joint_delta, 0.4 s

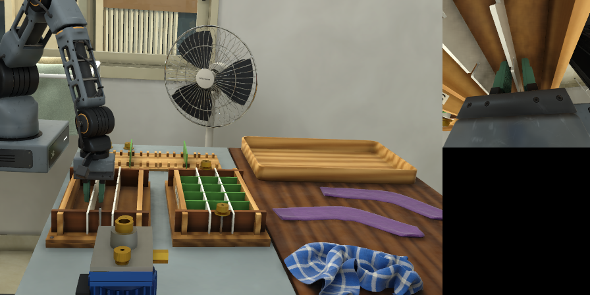R joints 45 34 120 0 26 41, 331 -272 48, 0 0 -100, -100 -6 0, 22. Torso joints 502. Base. Camera 534 -1605 563, 8 96 -27, 100 -6 7

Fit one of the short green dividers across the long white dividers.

R498443508500549501500 B500500500
